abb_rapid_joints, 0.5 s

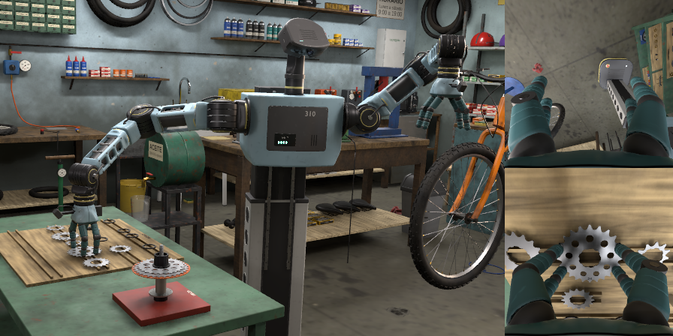R joints 99 123 -124 87 -93 63 -58, 154 -652 32, 0 0 -100, -91 -41 0, 70, tips 19 -43 131, 19 44 131, -19 44 131, -19 -43 131. L joints 11 128 10 107 133 -98 110, 352 368 444, 0 0 -100, 0 -100 0, 112, tips 19 66 131, 19 -66 131, -19 -66 131, -19 66 131. Torso joints 720. Base. Camera 1918 -508 595, -96 20 -17, 19 98 4
T_ROB_R: MoveAbsJ [98.5,123.0,-124.2,86.9,-93.4,62.8,-57.9], vmax, fine, tool0;
T_ROB_R: g_MoveTo 70.2;
T_ROB_R: Set_thumb [18.6,-42.9,131.1];
T_ROB_R: Set_index [18.6,43.5,131.3];
T_ROB_R: Set_middle [-18.6,43.7,131.2];
T_ROB_R: Set_ring [-18.6,-42.9,131.3];
T_ROB_L: MoveAbsJ [11.3,128.0,10.1,106.8,132.9,-98.1,109.5], vmax, fine, tool0;
T_ROB_L: g_MoveTo 111.7;
T_ROB_L: Set_thumb [18.6,66.1,131.1];
T_ROB_L: Set_index [18.6,-66.1,131.0];
T_ROB_L: Set_middle [-18.6,-66.1,131.0];
T_ROB_L: Set_ring [-18.6,66.1,131.1];
Set_torso [719.9];
Set_base [0.0,0.0,0.0];

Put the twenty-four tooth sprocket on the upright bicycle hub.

T_ROB_R: MoveAbsJ [96.2,124.6,-119.1,89.4,-93.2,65.9,-57.7], vmax, fine, tool0;
T_ROB_R: g_MoveTo 55.2;
T_ROB_R: Set_thumb [18.6,-29.3,130.2];
T_ROB_R: Set_index [18.6,21.8,129.2];
T_ROB_R: Set_middle [-18.6,21.1,129.2];
T_ROB_R: Set_ring [-18.6,-21.5,129.3];
Set_base [-0.1,-0.2,0.0];
